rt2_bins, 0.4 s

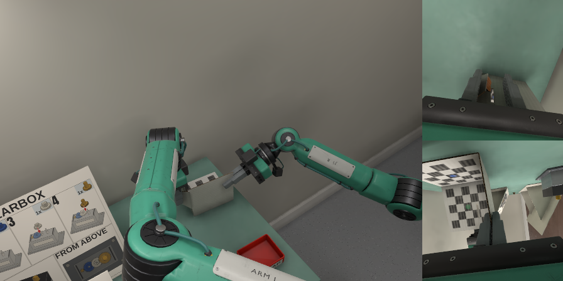R 660 208 896, 9 93 -37, -100 9 -2, 2. L 712 347 886, 0 1 -100, 100 -4 0, 36. Base. Camera 89 537 1681, 65 -34 -68, -52 -85 -8

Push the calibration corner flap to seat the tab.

0 128 128 128 128 128 128 255 131 119 128 128 128 131 172 128 128 128
